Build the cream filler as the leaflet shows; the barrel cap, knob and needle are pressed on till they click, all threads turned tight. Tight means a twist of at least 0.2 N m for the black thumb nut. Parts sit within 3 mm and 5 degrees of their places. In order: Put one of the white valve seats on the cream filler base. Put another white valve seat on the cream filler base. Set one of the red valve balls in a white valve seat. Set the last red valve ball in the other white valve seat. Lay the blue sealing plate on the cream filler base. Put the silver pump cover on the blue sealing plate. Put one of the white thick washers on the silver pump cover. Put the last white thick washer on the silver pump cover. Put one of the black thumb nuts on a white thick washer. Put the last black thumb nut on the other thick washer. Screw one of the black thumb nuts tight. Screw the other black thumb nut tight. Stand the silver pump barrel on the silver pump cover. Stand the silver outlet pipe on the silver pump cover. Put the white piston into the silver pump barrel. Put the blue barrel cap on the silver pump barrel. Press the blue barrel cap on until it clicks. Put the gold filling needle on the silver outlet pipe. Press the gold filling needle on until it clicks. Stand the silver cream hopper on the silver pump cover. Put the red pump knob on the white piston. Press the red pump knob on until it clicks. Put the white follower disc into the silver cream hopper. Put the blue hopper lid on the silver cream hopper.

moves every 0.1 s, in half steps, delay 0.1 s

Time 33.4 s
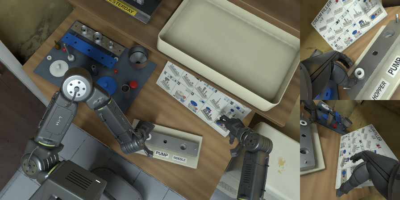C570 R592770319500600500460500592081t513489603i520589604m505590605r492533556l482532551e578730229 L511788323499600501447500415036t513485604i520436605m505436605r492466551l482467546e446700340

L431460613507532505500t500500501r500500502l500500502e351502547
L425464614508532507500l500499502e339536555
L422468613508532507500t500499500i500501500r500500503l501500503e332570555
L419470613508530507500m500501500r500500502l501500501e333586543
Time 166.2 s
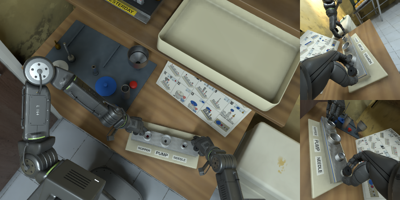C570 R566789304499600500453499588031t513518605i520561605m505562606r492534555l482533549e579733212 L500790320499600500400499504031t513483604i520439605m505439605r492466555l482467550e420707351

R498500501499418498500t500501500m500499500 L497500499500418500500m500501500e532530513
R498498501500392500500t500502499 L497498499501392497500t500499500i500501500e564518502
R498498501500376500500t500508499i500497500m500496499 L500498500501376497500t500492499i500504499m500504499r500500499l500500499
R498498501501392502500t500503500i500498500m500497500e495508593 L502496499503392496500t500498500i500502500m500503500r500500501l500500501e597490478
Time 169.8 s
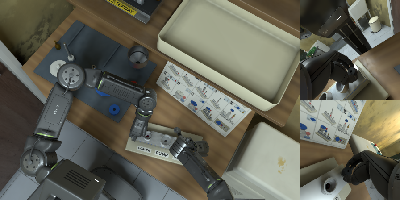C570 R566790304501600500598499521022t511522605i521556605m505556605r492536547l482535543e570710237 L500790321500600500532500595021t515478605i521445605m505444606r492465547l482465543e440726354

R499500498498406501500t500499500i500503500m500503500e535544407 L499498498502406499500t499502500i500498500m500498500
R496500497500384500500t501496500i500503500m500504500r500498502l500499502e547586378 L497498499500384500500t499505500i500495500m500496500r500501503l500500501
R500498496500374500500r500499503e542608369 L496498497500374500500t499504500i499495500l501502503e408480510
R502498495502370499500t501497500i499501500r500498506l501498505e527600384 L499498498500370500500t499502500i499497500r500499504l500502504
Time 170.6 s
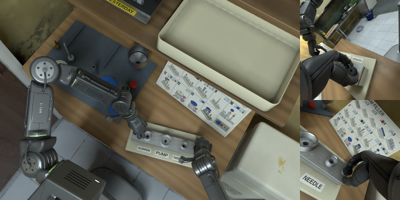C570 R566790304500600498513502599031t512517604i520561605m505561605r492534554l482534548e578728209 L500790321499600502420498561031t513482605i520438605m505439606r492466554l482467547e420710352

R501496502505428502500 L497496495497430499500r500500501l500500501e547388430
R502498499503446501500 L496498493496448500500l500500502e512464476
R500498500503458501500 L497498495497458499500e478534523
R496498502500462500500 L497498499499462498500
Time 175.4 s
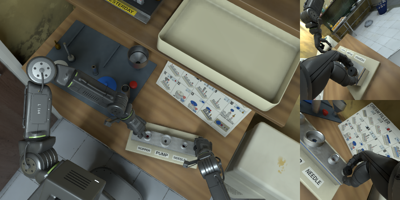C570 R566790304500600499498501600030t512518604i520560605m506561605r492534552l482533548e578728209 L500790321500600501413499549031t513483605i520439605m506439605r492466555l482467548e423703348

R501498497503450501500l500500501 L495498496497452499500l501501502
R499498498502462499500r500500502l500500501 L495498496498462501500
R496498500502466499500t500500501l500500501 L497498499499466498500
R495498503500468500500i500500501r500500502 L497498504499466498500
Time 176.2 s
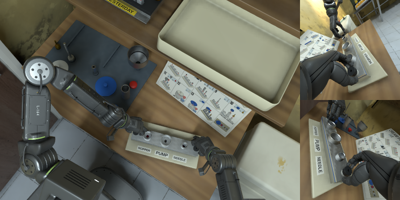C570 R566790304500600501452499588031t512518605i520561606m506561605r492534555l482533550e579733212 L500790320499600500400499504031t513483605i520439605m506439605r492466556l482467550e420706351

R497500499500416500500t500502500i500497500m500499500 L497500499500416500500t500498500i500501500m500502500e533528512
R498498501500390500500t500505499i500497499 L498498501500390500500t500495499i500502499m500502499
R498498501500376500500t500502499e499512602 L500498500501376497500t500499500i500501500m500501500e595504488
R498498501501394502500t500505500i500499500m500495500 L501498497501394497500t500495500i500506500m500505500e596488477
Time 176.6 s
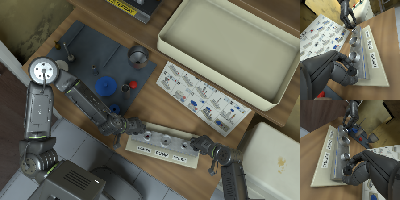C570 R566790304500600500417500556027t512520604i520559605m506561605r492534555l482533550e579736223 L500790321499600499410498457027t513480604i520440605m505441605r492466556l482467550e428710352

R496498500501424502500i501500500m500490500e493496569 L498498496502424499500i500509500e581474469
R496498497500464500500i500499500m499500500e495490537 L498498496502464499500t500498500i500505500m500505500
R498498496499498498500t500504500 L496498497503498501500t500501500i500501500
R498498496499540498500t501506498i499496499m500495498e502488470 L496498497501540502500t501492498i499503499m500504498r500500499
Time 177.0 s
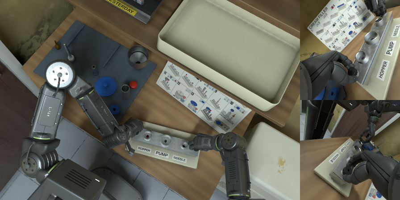C570 R566790304499600500402499519023t513523605i520559605m505558606r492534555l482533550e578735230 L500790321500600499434500425022t512479605i520445606m506444606r492466556l482467550e438707348

R498498496499580498500t501512496i499493498m500489497r500500498l500501498 L496498497500580500500t502483496i499507498m499507497r500500497l500500498
R496498497502610499500t502514495i499491498m500487496l501500498 L496500497500610500500t502483495i499508497m499508496
R498498496502626499500t502516495i499491498r500500497l501500498 L496498497500624500500m500508497l501500498e400526525
R498498496503620501500t502518494i499490498m500487496l501500498 L497498499500620500500t501482494i499510497m500509496r500500498l501499498e416532521
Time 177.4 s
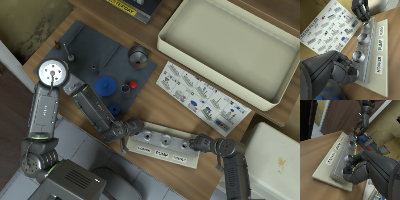C570 R566790304500600499414501552020t512525604i520558605m505557605r492534554l482533548e579734222 L500790320499600500412499452019t513477604i520445605m505445605r492466553l482467548e429708350

R499496498503608501500t502519493m500487495r500500498 L497498499499608498500t501481494i498511497m500511496r500500498
R497496499503596501500r500500498l500500498 L497498499498596496500t501480493i498512496m500512495r500500498l500500498e473500501
R497496499503592501500r500500498l500500498e491468475 L500498500498588496500r500500498l500500498e481528512
R497498499503592501500i497489497r500500498 L501498502498588496500r500500498e481576528
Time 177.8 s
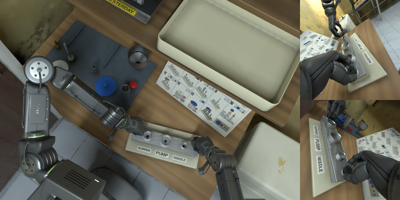C570 R566790304500600499469501595018t513526604i521558605m505557605r492534551l483533546e578729210 L500790320498600501402498522019t512476604i520445605m505444605r492466551l483467546e417711353

R497498499503594501500 L501498502498592496500r500500498l500500498
R497498499502604499500r500501498l500501499 L500498500497604499500
R498498501502614499500e499478541 L500498500497616499500
R498498501502624499500 L499498498497626499500t500480493m499511496r500499499l500499499
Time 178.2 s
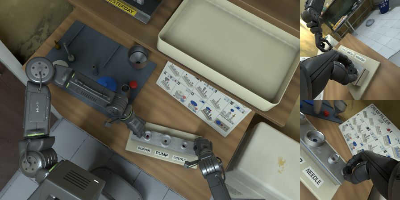C570 R566790304500600499524501597018t513526604i520558605m505557605r492534549l482534544e577725211 L500790321499600501427498569019t513476604i520445605m506445605r492466549l482467544e418727358

R499496503504630498500 L499498498497632499500e587546502
R499498503504630498500t500519493r500501499l500501499e488464610 L501498497497632499500e602522492
R498498501502628499500e470438627 L501498497498628501500e611486480
R500496500501602497500t500521492i499491497m500490496e461430611 L501498497498602501500t500480493r499499499l500499500e595468475
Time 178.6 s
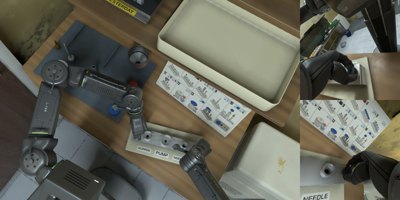C570 R566790304499600500577501564019t513525604i520556605m505555605r492535548l482534544e577722222 L500790321500600501483499599019t513476604i520445605m505445605r492465548l482466543e428732358

R501496497501570497500e461438581 L500496496498570501500e571460476
R501496497501538497500 L500498496501538502500
Rt504522492i498493498r499501499 L498498496501518502500t499482494i498511497m500509496r500499499
Lt499486496i499509498m500507497
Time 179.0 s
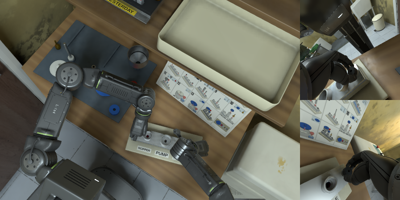C570 R566790304501600501598499521019t510524604i521555605m506555605r492535547l482535543e571712238 L500790321500600500531500595019t513477604i520445605m505445605r491465547l482465543e441727354

hold
Li499508498
hold
L501498497
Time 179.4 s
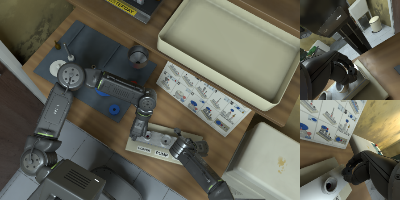C570 R566790304501600500598499520019t511524604i520556605m506555605r491536547l482535543e571711238 L500790321500600500533500594019t512477604i520446605m505445605r491464547l482465543e441727354

Rt504518494i499494498m499492497 Lt500488497i499506498m500505498
R501498497498502501500t501507498i499498499m500497499e494492505 L501498497500502500500t500495499i500502499m500502499
Rt500499500i500501500m500501500e490488507 Lt500501500i500499500m500499500e507488496
R501498497500494500500i500501500 L499498498500492500500t500501500i500499500m500499500
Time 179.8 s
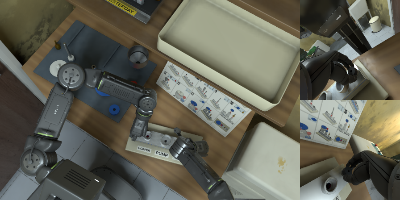C570 R566790304501600500598499519021t511522604i520556605m505556605r491536547l482535543e570711238 L500790321500600500534500594021t512478605i521445605m505444605r491464547l482465543e442726354

R501498497501478502500t500499500i500502500m500502500 L499498498502478499500t499502500i500498500m500498500
R499498498501444502500t500499500i500503500m500503500 L497498499502444499500t500502500i500498500m500498500e460490510
R497498499499410503500t499497500i500504500m500504500e536544409 L497498499502410499500t500504500i500495500m500496500r500500501l500500501
R496498497500384500500i500501500e545584379 L497500499500384500500t500503500r500501504l501502502
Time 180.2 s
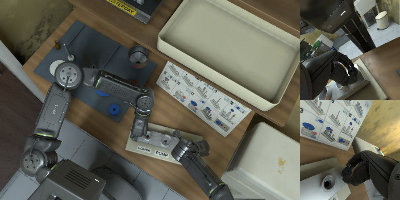C570 R566790304500600500593500536026t512520605i520559605m505558605r491536547l482535543e571710235 L501790321500600501516499599025t512480605i521442605m505442605r491464547l482465543e439724354

R498498496500374500500t499498499e542608369 L496498497499374498500r500501503l501502503e406484511
R502498495502370499500t500498500i500500501m500501500r500499503l500499503 L498498496499372498500t501500500i499499500m500499500r500502505l500501505
R504498495504372500500t501499500e511570406 L496498497499372498500r500500503l500501504
R504496498504386500500r500498506l500498505 L497496499496386497500r500499503e457430478
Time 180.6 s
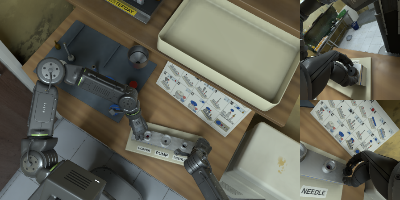C570 R566790304500600498539502592031t511517604i520560606m505561605r491535549l482534545e578726213 L500790321499600502439498580031t512483605i520439605m505439605r492466552l482467548e422718355

R503496501507402501500i500501500r500500503 L498496496496404497500r500500502
R501496502504416500500r500500503l500500502 L500496496498418496500l500500501e531382439
R501496502504430500500l501500501 L498498496499430498500e554376422
R500498500503444501500t501500500r500500502l501500501 L496498497498446501500r500501501e538418444
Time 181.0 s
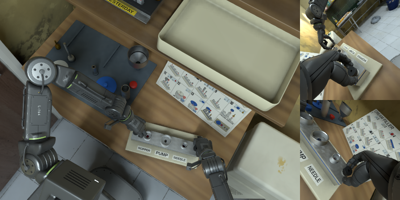C570 R566790304500600499488501599031t512517604i520561606m505561605r491535553l482533548e578729209 L500790321500600501408499539031t513482605i520439605m505440605r492466554l482468549e424700347

R499498498503456501500 L495498496498458501500m500499500e501490493
R497498499502464499500l500500501 L496498497497466499500
R496498502500468500500r500499501 L498498501499466498500
R496498502500468500500i499500500 L499498503501468497500
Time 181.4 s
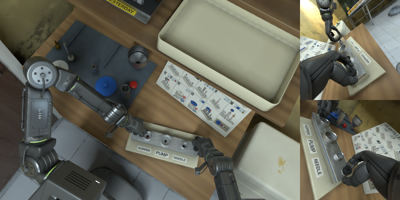C570 R566790304500600500465499594032t513517604i521561606m505561605r491534555l482533550e578731210 L500790320499600500402499518031t513482605i520439605m505439605r492466555l482467550e422701347

R497498499500468500500 L500498500502468499500
R498498496500470500500 L499498498502468499500
R499498498500462500500 L499500498500462500500
R499500498500436500500 L497500499500434500500
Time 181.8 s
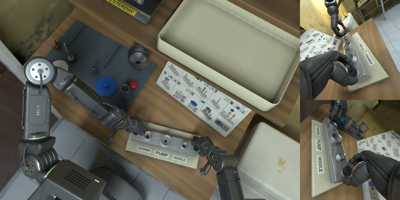C570 R566790304500600500448500586032t513517604i520562606m505561605r491534555l482533550e579733212 L500790320499600500400499499031t513482605i520439605m505439605r492466555l482467550e420707351

R498498501500404500500t500503500i500497500m500498500 L497500499500404500500t500498500i500503500m500503500e548526509
R498500501500382500500t500506499i500496499m500497499 L500498500501382497500t501490498i500505499m500504499
R498498501501380502500t501515497i500492498m500493498r500500498l501500498e497510601 L501498497501380497500t500497500i500502500m500502500e600498484
R497498499501406502500t500503500i500499500m500500501r500500501l501500500 L501498497501406497500t500496500i500504500m500505500e592482472
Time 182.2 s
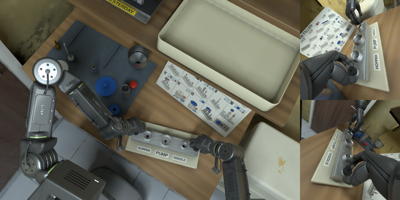C570 R566790304500600499409500542022t513524603i520559605m505559605r491534555l482533549e579736225 L500790321499600499418499443024t513479604i520442605m505442605r492466555l482467550e430710351

R496496497501440502500t500498501i500501500m500501500r500500501 L498498496502440499500t500502500e567470469
R496498497502478499500t500508498i499494499m500495498r500501500e496488527 L498498496503478501500t500502500i500505500m500505500
R496498497501512497500t502522492i499487497m499488496r500500497l500500498 L496498497503512501500i500505500m500499500
R497498499499558498500t502522492i499488497m499488496 L495498498500556500500t501492498i500503499m500504498
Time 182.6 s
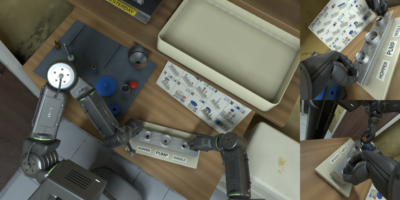C570 R566790304499600500402499521019t513526603i520557605m505558604r491534554l482533549e578734230 L501790320500600500432500426023t512480604i520446606m506444606r492466555l482467550e438706348

R497498499499594498500i499488497m500488496r500500498 L495498498500594500500t502478494i499509497m499511496r500499498l501499499
R497498499500618500500t502522491i498488496m500487495r500500498l501500498 L495500498500618500500t504468487i498514494m499516493r500500497l501500498
R497498499502624499500t502525489i498486496m500485495r500500498e497482413 L496498500500626500500t503469486i497516493m499517492l501500498e402532524
R499498498503616501500t503529487i497485495m499484494r500500498l501500498 L496498502499616498500t502469486i497517493m499519492r500500498l501500498e424532519
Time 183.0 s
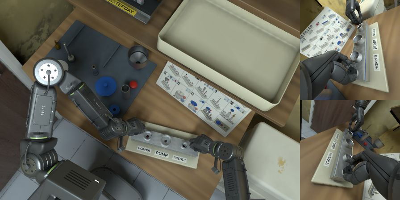C570 R566790304501600499430501572018t514526603i520556605m505557605r492534552l483533546e579733217 L500790320498600500403498476017t514474604i520446605m505444605r492466553l482467548e423709352

R498498501503602501500t503529486i497484494m499483493r500500498l500500498 L498500501499604498500t502471486i498518493r500500498l501500498e456510507
R498498501503592501500r500500498 L499498503498594496500t501471486m501519491r500500498l500500498e479504502
R500498500503590501500r500500498l500501498e494484476 L502498504498590496500r500500498l500500498e480546517
R500498500503592501500e498498483 L502498504498590496500
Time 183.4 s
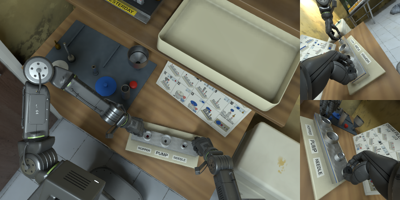C570 R566790304500600499479501598017t515526604i519556605m505556605r492533549l482533544e578728210 L500790320498600501405498532016t515475604i522447605m504445605r492466550l482467545e417712353

R500498500502598499500 L501498502498598496500t500470486r500500498l500499498
R500498500502610499500t501529486r500501499l500501499 L500498500497610499500
R501498502502620499500 L500498500497622499500
R501498502502628499500 L500498500497628499500i495516494r500499499l500499499e568566509
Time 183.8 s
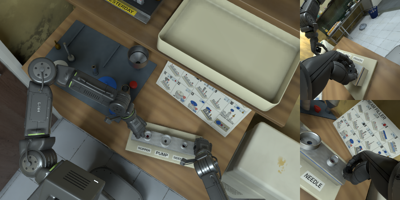C570 R565790304499600499538501592017t515526604i519556605m505556605r492534548l482535543e578728212 L500790321499600502439498579016t515475604i522448605m505445605r492466549l482466544e419727358

R503498501502630499500e496468599 L502498499496630497500e589540498
R501498502501630497500t500529485m500485493r500501499e480436621 L502498499497632499500e604510488
R502498499501618497500e464416625 L504498498497620499500e603480477
R504498498500590496500e461422602 L504498498497590499500t500470485r499499499e584464474
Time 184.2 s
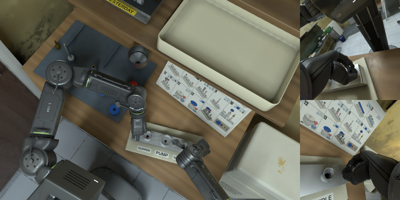C570 R565790304499600500590501544017t513525604i519555604m505556604r492535547l482535543e576720229 L500790321500600501508499600016t514475604i521447605m505445605r492465548l482465543e434731357

R503496496501558497500t501520493i499491498m500491497e466442568 L503498496498558501500t499481493i498510497m500511496r500499500e559462478
R503496496499532498500t501504499i500499500m500498500e476462540 L503498496500532500500t500497499i500502499m500502499r500500501
R503498496500512500500t502500500i500502500m500501500e482470521 L503498496500512500500t500501500i500499500m500499500r500501500e518480491
R503498496500492500500t501500500i500502500m500502500e488476504 L501498497500492500500t500501500i500499500m500499500
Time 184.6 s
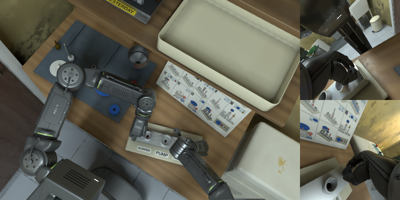C570 R566790304500600501598499519021t513522604i519556605m505556605r492535547l482535543e571712238 L500790321500600500533500594019t515477604i521446605m505444605r492465548l482465543e441726354

R500498496498466501500t501500500i500503500m500503500e501490477 L501498497500466500500t499501500i499498500m500498500
R500498496498430501500t500500499i500503500m500503500e520516435 L499498498500430500500t499502500i500498500m500498500
R498500496498398501500t500499499i500503500e538558396 L499500498500398500500t498505500i499494500m500495500r500500502l500500501
R498500496500378500500i500501500e544592373 L499500498500380500500t498505500i499494500m500496500r500500505l500501503
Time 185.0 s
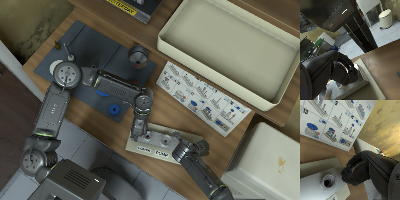C570 R566790304500600499587501549027t515520604i519559605m505559605r492535547l482535543e573713229 L500790321500600500501500600025t514480604i521442605m505441606r492466548l482465543e435723355

R500498496502372499500i500499500e537610372 L498498496500372500500t499503500m500498500r500500504l501502504e405482509
R502498495502370499500t499498500i500499500m500501500r500500502l500499502 L498496496499370498500t499501500i500499500l500501504
R503498496504376500500i500501500r500499503l500499503 L496496497499378498500r500500502
R502496499504392500500t499498501 L496496497498394496500i500501500l500500502e470422473
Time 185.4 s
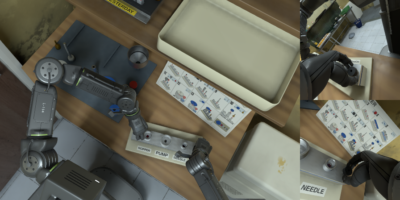C570 R566790304500600498532502595028t514519604i519559605m505560605r492535549l482534544e578727212 L500790321499600501434498575032t513483604i520438605m505439606r492466552l482467548e421717355

R503494501505410502500i500501500 L498496496498412496500r500500502
R503496501504422500500r500500502l500500501e503522494 L501498497498422496500r500500502l500500501e547370426
R501498502503436501500l500500501 L499498498498436501500l500500501e553384425
R500498500503450501500l500500501 L496498497498450501500m500499500e530440457
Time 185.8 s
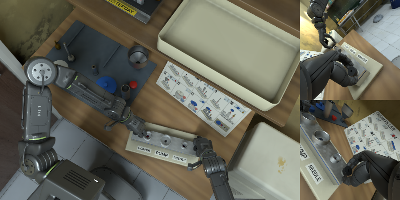C570 R566790304500600499489501599030t513518604i519560605m505560605r492534551l482534546e578729209 L500790321500600501409500541031t513483604i520439605m505440605r492466554l482467549e422704349

R499498498503460501500t499500500r500500502l500500502 L495498496498462501500r500500501
R496498500502466499500 L497498499499466498500
R495498503500468500500r500500503l501499503 L496500502501468497500
R496498500500468500500l500500501 L498498501501468497500
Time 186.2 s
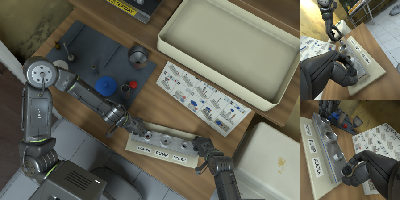C570 R566790304500600500464500593030t513518604i519561605m505560605r492534553l482533548e578732210 L500790320499600500401499516031t513483604i520439605m505439605r492466556l482467550e422701348

R499498498500470500500m500501500l500500501 L500498500502468499500
R498498496500470500500l500500501 L501498497500468500500
R499498498500456500500 L499500498500454500500
R499500498500426500500 L497500499500424500500e525532514
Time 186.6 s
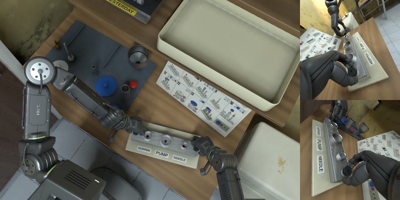C570 R566790304500600500447500585031t513518604i519561605m505561605r492534555l482533550e579734212 L500790320499600500400499497031t513483604i520439605m505439605r492466556l482467550e420707351

R498500501500396500500t500501500i500501500 L497500499500396500500i500501500m500501500
R498500501500378500500t501509498i500497500m500496499l500500499e499514598 L500498500501378497500t500491499i499505499m500504499r500500499e589510494
R498498501501386502500t501518496i500492499m500492498r500500498l500500498 L501498497501388497500t500499500i500502500m500502500r500501500e598494480
R497496499501414502500t503527491i499487497m500487496l501500498e492492579 L501498497503416496500t500495500i500504500m500505500r500501500e586476470
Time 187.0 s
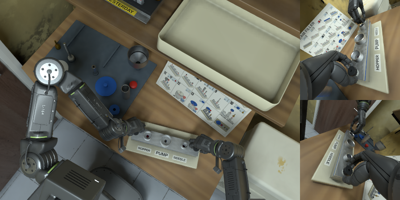C570 R567790304500600500408500538021t513525603i520559605m505558604r492534554l482533549e579736225 L500790321499600499421499439024t513479604i520442605m505441605r492466555l482467550e432710351

R496496500501452502500t503528487i498484495m499486494r500500498l501500498 L498498496502452499500t500502500i500503500r500500501e554472474
R495496498500488500500r500500498l501501498 L496498497502488499500t500502500i500505500m500505500
R495496498499526498500t503528487i498483495m500485494r500500498l500500498 L495498498500526500500i500504500m500499500
R496498497499570498500r499500498l500500498 L495498498500570500500t501495500i500502500m500503499r500500499
